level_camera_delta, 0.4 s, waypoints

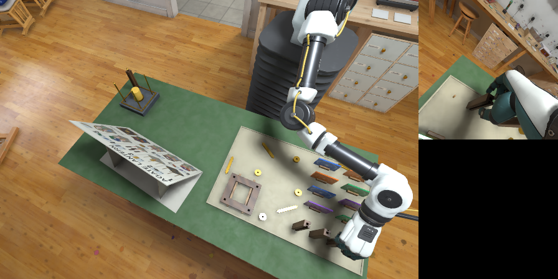R 388 711 17, 0 100 0, -42 0 -91, 21, tips 15 22 125, 15 72 126, 6 43 74, -10 40 66, -21 39 60. Base. Camera 823, -3 88 47, 100 4 0

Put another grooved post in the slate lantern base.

R500500499500500500491t500507500i500494500m500500500r500500500l500500500 B500500500
